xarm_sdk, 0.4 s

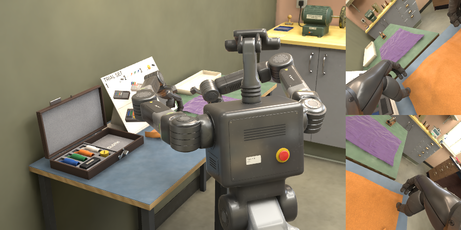R 518 -91 31, 0 0 -100, 49 -87 0, 32, tips 15 23 124, 21 70 125, 4 70 125, -12 71 122, -28 73 109. L 705 68 31, 0 0 -100, -50 87 0, 32, tips 15 -23 124, 24 -70 125, 6 -70 125, -10 -40 66, -21 -39 60. Base. Camera -1264 649 862, 89 -26 -37, -29 -96 -2
right.set_servo_cartesian([518.0, -91.2, 30.6, 179.7, 0.0, 29.7])
right.set_gripper_position(281)
right.move_thumb(15.1, 23.3, 124.2)
right.move_index(21.0, 69.9, 125.1)
right.move_middle(4.1, 70.1, 125.2)
right.move_ring(-12.4, 70.7, 121.7)
right.move_little(-27.5, 73.1, 109.0)
left.set_servo_cartesian([704.5, 68.4, 31.1, -179.9, -0.2, -150.2])
left.set_gripper_position(283)
left.move_thumb(15.2, -23.1, 124.0)
left.move_index(23.7, -70.5, 125.2)
left.move_middle(5.9, -69.7, 124.7)
left.move_ring(-9.8, -40.4, 66.0)
left.move_little(-21.0, -39.3, 60.0)
base.move(0.0, 0.0, 0.0)

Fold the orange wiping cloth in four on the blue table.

right.set_servo_cartesian([517.6, -91.0, 15.6, 179.7, 0.0, 29.6])
right.set_gripper_position(277)
right.move_thumb(15.3, 23.6, 124.3)
right.move_index(21.0, 70.1, 125.1)
right.move_middle(4.1, 69.7, 124.7)
right.move_ring(-12.4, 70.6, 121.7)
right.move_little(-27.5, 73.0, 109.0)
left.set_servo_cartesian([703.8, 67.9, 16.4, -179.9, -0.2, -150.3])
left.set_gripper_position(281)
left.move_thumb(15.3, -22.9, 124.0)
left.move_index(23.7, -69.8, 125.6)
left.move_middle(5.9, -69.2, 124.5)
left.move_ring(-9.9, -40.6, 65.9)
left.move_little(-20.7, -39.3, 60.1)
